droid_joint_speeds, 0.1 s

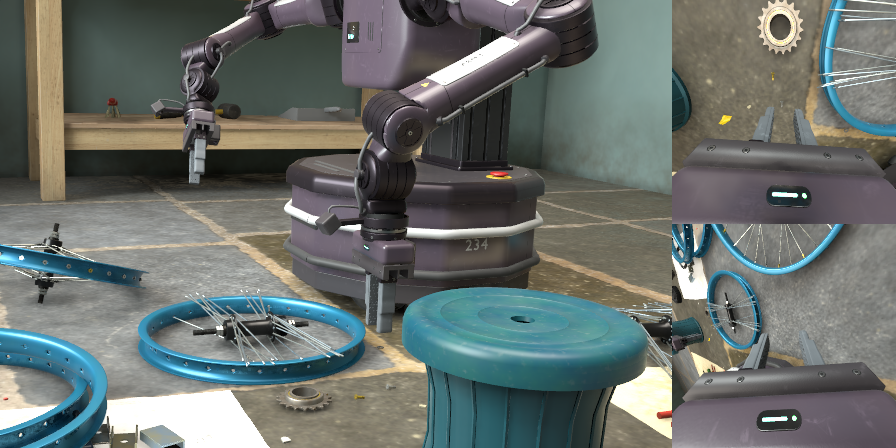R joints 71 78 -96 119 -43 4 -50, 403 -200 226, 16 52 -84, -3 -85 -53, 42. L joints -17 77 -11 94 -62 -15 -93, 320 486 104, 0 0 -100, -5 -100 0, 28. Torso joints 96. Camera 858 1514 456, -41 -90 -18, -91 41 4

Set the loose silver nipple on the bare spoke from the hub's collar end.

[-0.04, 0.01, 0.06, 0.00, -0.02, 0.00, 0.00, 0.61, 0.01, 0.01, -0.02, 0.00, 0.02, 0.00, 0.00, 0.75, -0.100]
